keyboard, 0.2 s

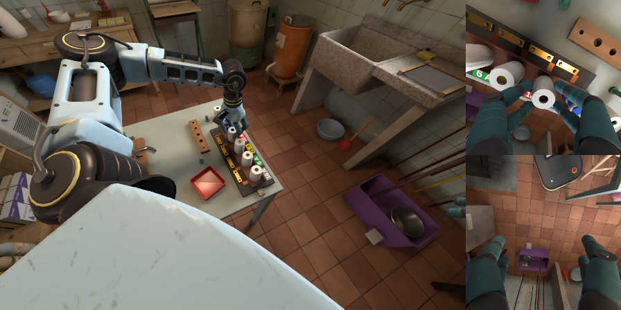R 455 293 20, 0 100 0, -54 0 84, 112, tips 19 -66 131, 19 66 131, -19 66 131, -19 -66 131. L -1 462 414, 0 100 0, -78 0 63, 31, tips 19 23 131, 19 -24 131, -19 -23 131, -19 23 131. Base. Head 35 57. Camera 548, 0 84 54, 100 0 0

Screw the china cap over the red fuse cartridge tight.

L> r1 x7 thumb 0 -5 0 index 0 5 0 middle 0 5 0 ring 0 -4 0
